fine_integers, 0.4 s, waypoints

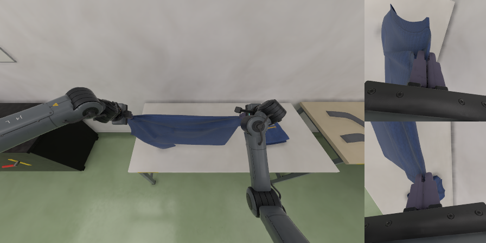R 638 -327 1306, 54 0 -84, 84 0 54, 4. L 638 287 1306, 54 0 -84, 84 0 54, 6. Base. Head 0 54. Camera 233 0 1824, 58 0 -81, 0 -100 0
63775,-32726,130580,18951,18984,5608,423,63797,28690,130601,18932,18966,5610,607,0,0,0,6,9491

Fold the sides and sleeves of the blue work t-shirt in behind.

63778,-32720,134482,18932,18971,5610,95,63817,28666,134484,18923,18963,5623,732,0,2,-1,3,9492
